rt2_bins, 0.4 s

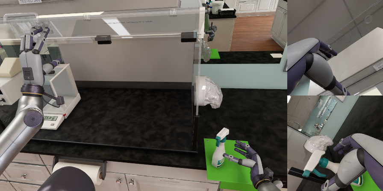R 509 -430 168, 64 77 -1, 76 -63 -17, 95, tips 16 -5 137, 28 107 138, 6 108 138, -17 108 134. L 485 243 685, 98 -6 20, 20 -1 -98, 105, tips 17 12 136, 28 -107 140, 6 -111 136, -17 -111 135. Camera -121 -176 896, 81 16 -56, 13 -99 -9

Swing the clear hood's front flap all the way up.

0 128 128 128 128 128 128 24 128 128 128 128 128 128 128 128 128 128 128 128 134 128 143 128 124 130 0 128 128 128 129 124 126 128 126 128 128 125 127
